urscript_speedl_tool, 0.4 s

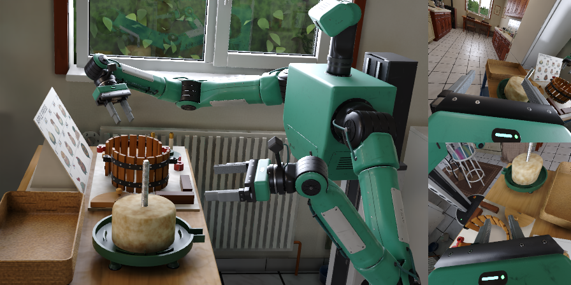R -252 546 1793, 51 66 -55, -73 0 -68, 40. L 39 489 1176, -96 20 17, 15 -13 98, 110. Base. Camera 801, 2 32 95, 100 -7 0

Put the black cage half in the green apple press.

speedl(in_tool([-0.115, 0.026, 0.062, 0.36, -0.19, -0.36]), a=5) # right
rq_move(169) # right
speedl(in_tool([0.000, 0.000, 0.000, 0.00, 0.00, 0.00]), a=5) # left
rq_move(0) # left
set_base([0.000, 0.000, 0.000])
